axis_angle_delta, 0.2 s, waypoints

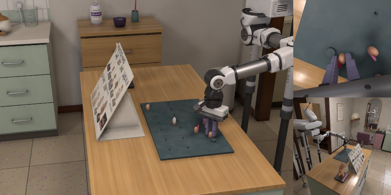R 629 347 35, 0 0 -100, 53 -85 0, 16. Base. Camera 1308 1527 825, -30 -85 -43, -94 33 0

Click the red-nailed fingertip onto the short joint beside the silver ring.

position: 0.0 -0.3 1.4; rotation: 0.00 0.00 -1.00 0.5; gripper: 0.0
base: 0.0 0.0 0.0
